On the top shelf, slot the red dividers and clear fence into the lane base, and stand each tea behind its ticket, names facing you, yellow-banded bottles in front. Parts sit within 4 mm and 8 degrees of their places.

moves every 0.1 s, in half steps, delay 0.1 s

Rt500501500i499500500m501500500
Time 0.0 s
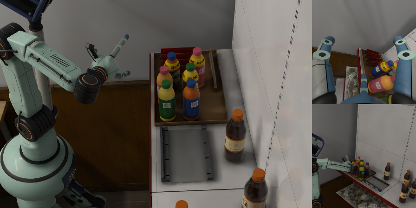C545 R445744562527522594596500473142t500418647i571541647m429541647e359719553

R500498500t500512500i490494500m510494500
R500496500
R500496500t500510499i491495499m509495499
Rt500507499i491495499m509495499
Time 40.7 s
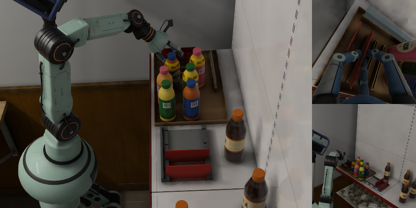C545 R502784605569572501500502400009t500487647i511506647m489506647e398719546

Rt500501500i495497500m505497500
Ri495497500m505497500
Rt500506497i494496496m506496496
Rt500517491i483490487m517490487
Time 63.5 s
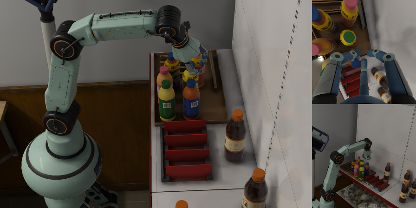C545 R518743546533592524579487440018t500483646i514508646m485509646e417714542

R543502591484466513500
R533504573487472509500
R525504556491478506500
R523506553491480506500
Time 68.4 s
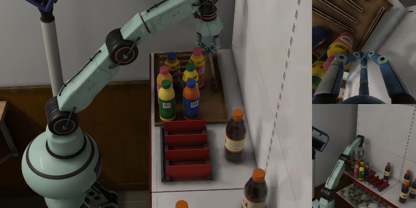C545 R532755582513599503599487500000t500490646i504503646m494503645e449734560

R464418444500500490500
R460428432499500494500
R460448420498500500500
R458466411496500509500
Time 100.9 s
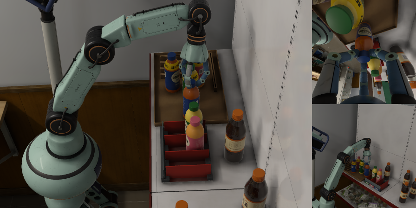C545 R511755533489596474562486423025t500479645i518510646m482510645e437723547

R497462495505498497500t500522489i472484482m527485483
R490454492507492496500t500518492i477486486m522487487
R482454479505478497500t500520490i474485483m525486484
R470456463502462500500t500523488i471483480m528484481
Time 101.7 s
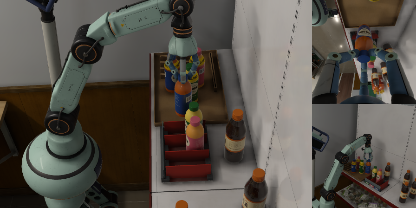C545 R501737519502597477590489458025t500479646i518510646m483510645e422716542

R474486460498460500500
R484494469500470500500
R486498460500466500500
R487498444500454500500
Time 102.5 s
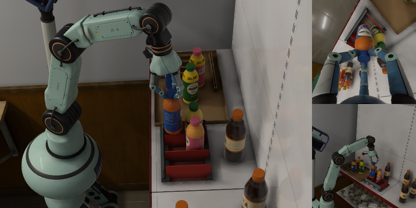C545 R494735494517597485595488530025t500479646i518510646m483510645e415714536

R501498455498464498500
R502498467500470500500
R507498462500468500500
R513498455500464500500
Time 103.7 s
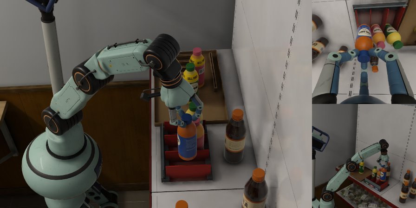C545 R506735472527596499549488587025t500479646i518510646m483510645e433727514

R516508491502492491500
hold
hold
hold
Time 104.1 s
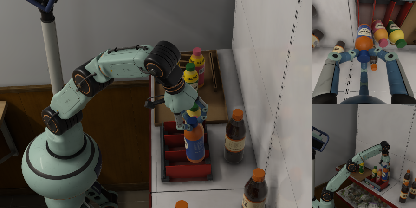C545 R509737471531595501543485589025t500479646i518510646m483510645e433727513

hold
hold
R505504505498494502500
R508510511496488503500
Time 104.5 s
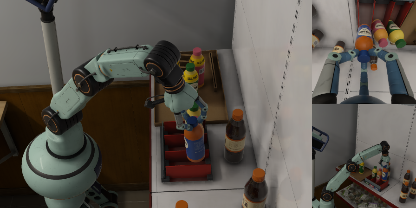C545 R509737471531595501543485589025t500479646i518510646m483510645e434728513

R510516510499490504500
R507516505499496504500
R506522501499500504500
R506526501501500504500
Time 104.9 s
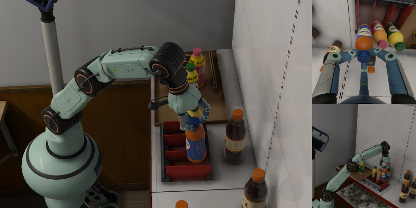C545 R511740472528596501538488592025t500479646i518510646m483510645e434728515

R504534501501500504500
R504540501499500506500
R502534502
R502528500
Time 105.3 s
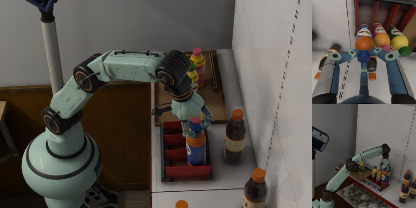C545 R512749472524597501539489592025t500479646i518510646m483510645e433726517

R500520500
R500516502t500525486m527482481
R500514502
R500512500
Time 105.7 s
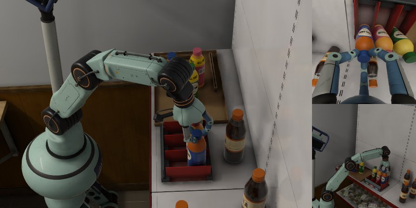C545 R512754473524597501539489592025t500479646i518510646m483510645e431724519

R498506500
R498500500
hold
hold
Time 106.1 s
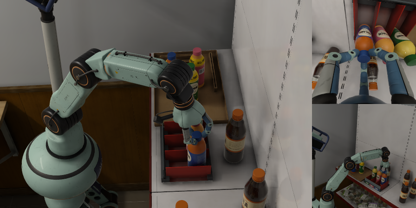C545 R512755473524597501539489592026t500479646i518510646m482510645e431724519

R500502500t500513494i483490491m515490492
Rt500499500i499500500m501500500
Rt500498500i502501500m498501500
Rt500496500i503502500m497502500
Ri503502500m497502500
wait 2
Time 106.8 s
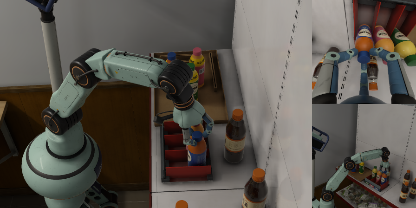C545 R512755472524597501539489592035t500474646i522512646m478513646e431724519

Rt500499500i502501500m498501500
Rt500498500i502501500
Ri502501500
Rt500498500i501501500m499501500
Rt500499501
hold
R500492500t500497500i503502500m497501500
R500476500
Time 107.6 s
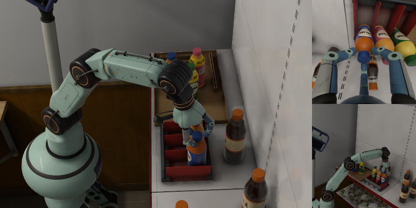C545 R512755473524597501539489592040t500471647i524514646m476514646e431724519

R500466502500498500500t500498500i502501500
R501464506500496500500
R498468519500492500500
R495480536498484500500
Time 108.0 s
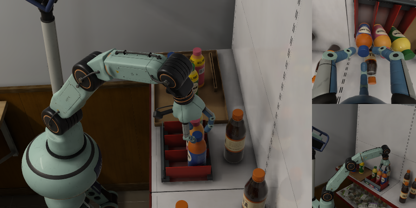C545 R512748474524597501537490592046t500469646i527515646m473515646e434726517

R491488557496474499500
R487490578495464497500
R484492595495458497500
R482494604493452497500
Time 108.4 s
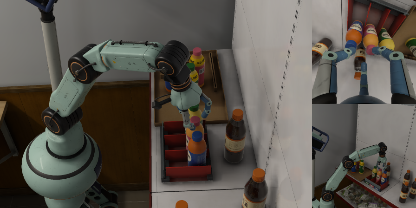C545 R510745488525597504515492598046t500469646i527515646m473515646e425719528

R481496602493450497500
R482498604493448497500
R484498603493450497500
R484498603493452497500
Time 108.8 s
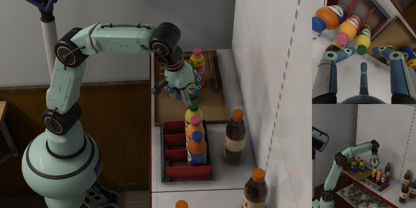C545 R506745510525597507478498598046t500469646i527515646m473515646e414713538

R482500605493450497500
R482500605495452495500
R484500603497454495500
R484500603495454495500
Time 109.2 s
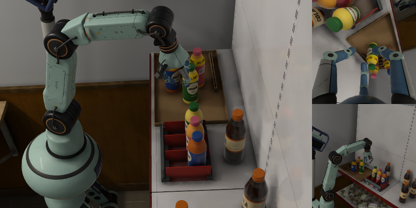C545 R502745533524596511445505583046t500469646i527515646m473515646e405711544

R484500605495454495500
R484500603495456495500
R485504599497458495500
R485508591497460496500
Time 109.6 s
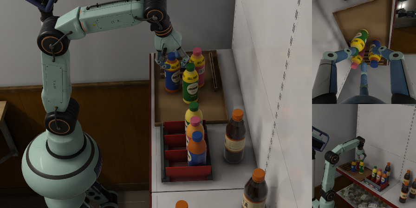C545 R498745556524596514421511560046t500469646i527515646m473515646e400710546

R488508574497466496500
R493506556499474496500
R494504532500484498500
R498502511
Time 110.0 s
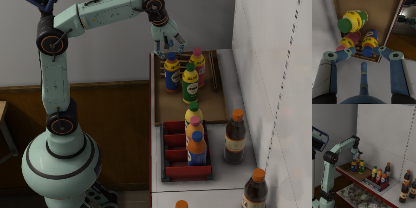C545 R495747570523596517409515540046t500469646i527515646m473515646e399710546

R500500502
hold
hold
R498510500
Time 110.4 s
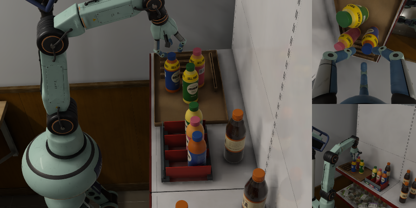C545 R495747571523596518409515539046t500469646i527515646m473515646e399710546

R498520500502500500500
R498524502
R498524500
R500524500
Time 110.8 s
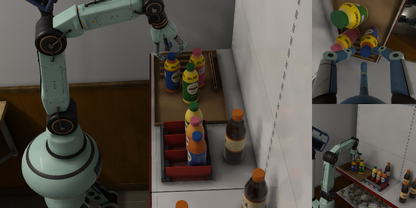C545 R495752571523596518409514539046t500469646i527515646m473515646e397710545

R500522500
hold
hold
R500500500
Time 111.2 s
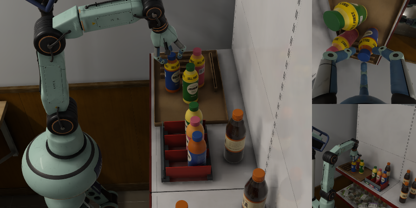C545 R495754571523596518409515539046t500469646i527515646m473515646e397710545

hold
Rt500505500i496498500m503498500
hold
Rt500505500i496498500m503498500
Rt500505500i496498500m503498500
Rt500505500i496498500m503498500
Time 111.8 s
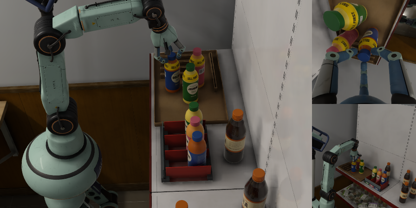C545 R495754571523596518409514539037t500474646i523513646m476513646e397710545

Rt500505500i496498500m504498500
Rt500502500i496497500
Rt500499500i501500500m504499501
Rm504498501
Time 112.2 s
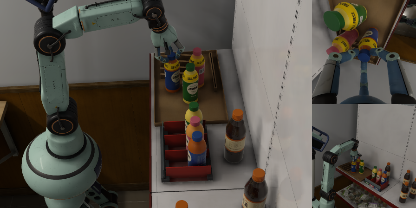C545 R495754571523596518409514539030t500478647i520512647m480511646e397710545

Rm504498500
Rt500506498i492495497m506496497
Rt500515494i482490492m516491491
R500498500t500518492i478487488m520489488
R500488500498500502500t500519491i476486487m522487486
R500474498497502505500t500520490i475485485m523486484
